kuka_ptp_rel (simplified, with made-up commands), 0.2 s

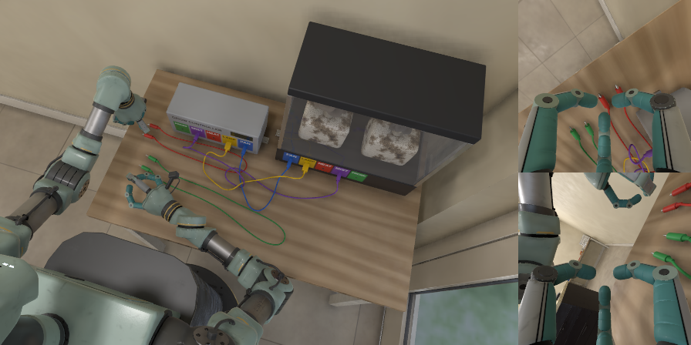R joints 27 18 -74 98 7 -4 -154, 394 178 91, 34 94 -8, -3 -8 -100, 28, tips 0 -22 133, 19 11 132, -19 11 133. L joints 42 11 -13 74 70 -141 -119, 591 252 60, 8 4 -100, 100 -4 8, 24, tips 0 20 133, 17 -10 133, -17 -10 132. Torso joints 435. Base. Camera 138 -257 1101, 36 8 -93, 29 -96 4

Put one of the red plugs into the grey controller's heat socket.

R: PTP_REL {A1 -0.05, A2 0.00, A3 0.02, A4 0.07, A5 -0.02, A6 -0.07, A7 -0.01}
R: GRIP(28.2)
L: PTP_REL {A1 3.35, A2 -0.70, A3 -1.46, A4 -7.18, A5 -1.05, A6 3.82, A7 -4.28}
L: GRIP(24.1)
